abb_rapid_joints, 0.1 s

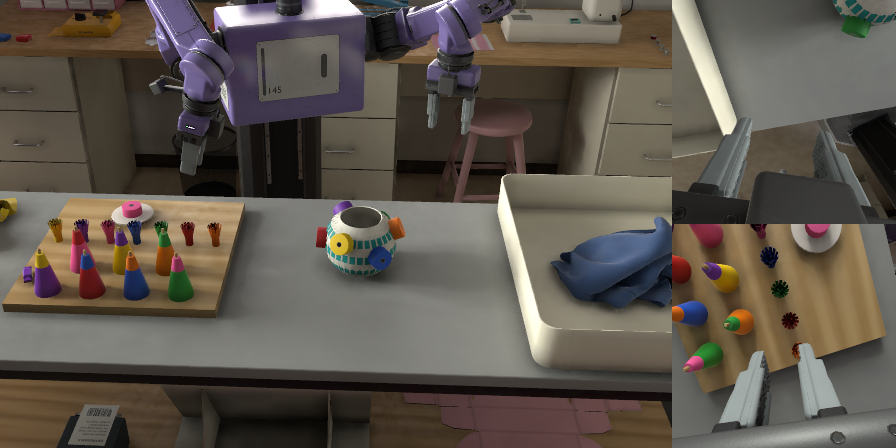R joints 157 18 12 94 -3 -95 -19, 484 -306 223, -16 -19 -97, -89 46 5, 28. L joints 128 40 68 87 79 117 142, 527 208 256, 0 0 -100, -66 -75 0, 58. Torso joints 627. Base. Camera 1866 -440 940, -81 25 -53, 29 96 0
T_ROB_R: MoveAbsJ [157.4,17.7,11.6,94.1,-2.7,-95.0,-18.6], vmax, fine, tool0;
T_ROB_R: g_MoveTo 28.2;
T_ROB_L: MoveAbsJ [128.1,40.5,67.6,87.2,78.9,116.9,141.7], vmax, fine, tool0;
T_ROB_L: g_MoveTo 58.0;
Set_torso [626.7];
Set_base [0.0,0.0,0.0];

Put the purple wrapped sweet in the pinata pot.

T_ROB_R: MoveAbsJ [161.4,19.8,2.2,96.8,-4.4,-95.1,-14.9], vmax, fine, tool0;
